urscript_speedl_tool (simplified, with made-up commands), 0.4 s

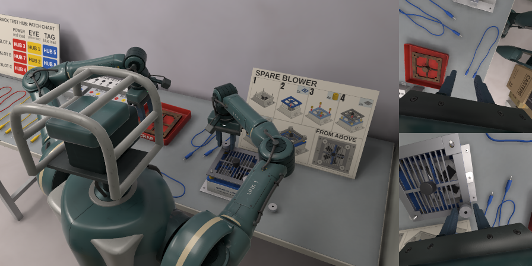R 30 861 911, -1 100 1, -92 -1 40, 35. L -226 745 947, 0 100 0, -44 0 -90, 42. Base. Camera 968, -5 66 75, 100 7 0

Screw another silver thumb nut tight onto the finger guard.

right: speedl(in_tool([0.000, 0.000, -0.001, 0.01, 0.00, -1.30]), a=5)
right: rq_move(204)
left: speedl(in_tool([0.000, 0.000, 0.000, 0.00, 0.00, 0.00]), a=5)
left: rq_move(158)
set_base([0.000, 0.000, 0.000])
